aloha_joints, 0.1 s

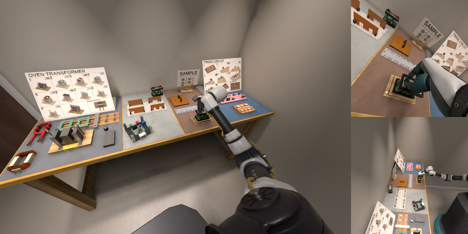R joints 25 46 99 31 -79 23, 538 -498 91, 7 -4 -100, 94 -32 8, 0, tips 15 39 124, 17 52 126, 7 45 63, -10 43 56, -22 42 50. Torso joints 286. Base. Head -30 38. Camera 107 -47 566, 63 -39 -67, -50 -87 4
[0.440, 0.810, 1.724, 0.550, -1.370, 0.403, 0.00, 0.015, 0.039, 0.124, 0.017, 0.052, 0.126, 0.007, 0.045, 0.063, -0.010, 0.043, 0.056, -0.022, 0.042, 0.050, 0.286, 0.000, 0.000, 0.000, -0.523, 0.664]

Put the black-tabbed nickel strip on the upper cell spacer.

[0.405, 0.917, 1.682, 0.774, -1.267, 0.469, 0.00, 0.017, 0.051, 0.120, 0.019, 0.040, 0.121, 0.007, 0.045, 0.063, -0.010, 0.043, 0.056, -0.021, 0.042, 0.051, 0.286, 0.000, 0.000, 0.000, -0.522, 0.664]
